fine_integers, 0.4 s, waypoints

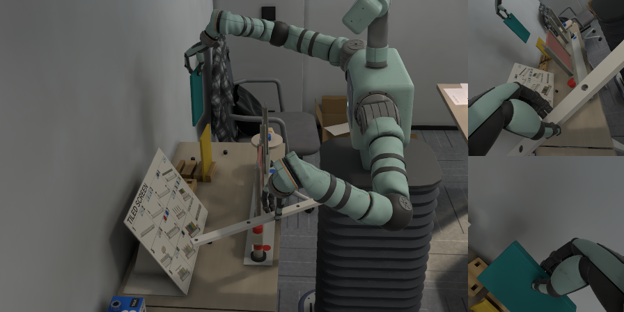R 599 -159 454, 1 1 -100, 100 -6 1, 5, tips 13 27 105, 18 46 105, 3 45 106. L 301 498 332, 0 0 -100, -54 84 0, 17, tips 12 -27 106, 18 -56 105, 4 -57 107. Base. Camera 258 1638 1146, 10 -86 -49, -99 -10 -4
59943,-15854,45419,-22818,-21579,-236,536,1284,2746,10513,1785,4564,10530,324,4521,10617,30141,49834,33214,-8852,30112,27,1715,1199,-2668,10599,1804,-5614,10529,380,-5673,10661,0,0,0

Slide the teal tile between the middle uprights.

52446,-10385,53243,-22514,-21843,-381,0,1221,3928,10151,1733,3985,10306,409,3974,10348,30123,49837,33252,-8852,30107,29,258,1204,-4165,10171,1762,-4866,10336,400,-4826,10366,2,-14,-1
